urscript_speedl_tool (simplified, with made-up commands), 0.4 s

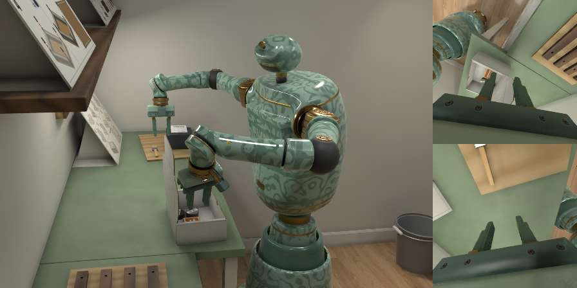R -222 626 1897, 4 98 -20, 98 0 22, 46. L -40 575 1144, -8 94 34, -88 9 -46, 36. Base. Camera 766, 1 33 94, 100 -2 0

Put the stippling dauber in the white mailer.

right: speedl(in_tool([0.238, -0.023, -0.001, 0.00, -0.05, 0.01]), a=5)
right: rq_move(155)
left: speedl(in_tool([0.000, 0.000, 0.000, 0.00, 0.00, 0.00]), a=5)
left: rq_move(172)
set_base([0.000, 0.000, 0.000])
